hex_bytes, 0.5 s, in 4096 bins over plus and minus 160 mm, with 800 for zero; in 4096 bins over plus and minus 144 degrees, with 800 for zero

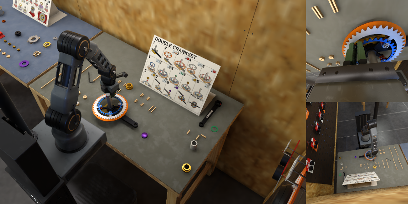R -231 1199 1028, 0 100 0, 74 0 -68, 8. Base. Camera 1273, 0 78 63, 100 0 0

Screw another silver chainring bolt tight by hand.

7FE7F88018018017E0C1D800800800
